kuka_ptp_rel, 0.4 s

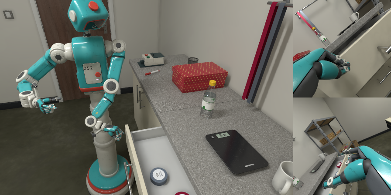R joints -5 56 -2 111 140 -30 5, 332 -153 341, 8 100 0, 100 -8 1, 46, tips 10 -8 81, 10 68 82, 4 28 49, -6 27 43, -14 26 39. L joints 41 -11 -91 33 -7 -100 151, 347 80 93, 42 39 -82, -18 -85 -50, 0, tips 9 -27 82, 15 -32 82, 3 -32 82, -8 -32 80, -18 -58 72. Torso joints 433. Camera 1056 36 773, -82 22 -53, 26 97 0

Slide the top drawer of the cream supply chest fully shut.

R: PTP_REL {A1 -0.07, A2 -3.03, A3 3.09, A4 0.69, A5 -6.90, A6 -2.19, A7 5.99}
R: GRIP(46.7)
L: PTP_REL {A1 -1.61, A2 1.46, A3 6.01, A4 3.80, A5 -6.72, A6 -1.84, A7 -2.56}
L: GRIP(0.1)
L: SET_thumb({thumb_x -0.1, thumb_y -1.2, thumb_z -0.4})
SET_torso({t1 -13.7})
